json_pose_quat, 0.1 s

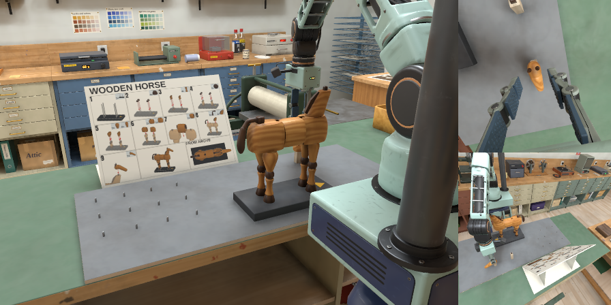R 582 -145 131, 0 0 -100, 100 0 0, 47. Base. Camera -340 495 479, 85 -37 -37, -41 -91 -2
{"arm": {"position": [0.582, -0.145, 0.131], "rotation": [0.001, -0.706, -0.708, -0.001], "gripper": 0.047}, "base": [0.000, 0.000, 0.000]}

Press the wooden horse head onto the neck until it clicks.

{"arm": {"position": [0.582, -0.145, 0.126], "rotation": [0.000, -0.706, -0.708, -0.001]}}
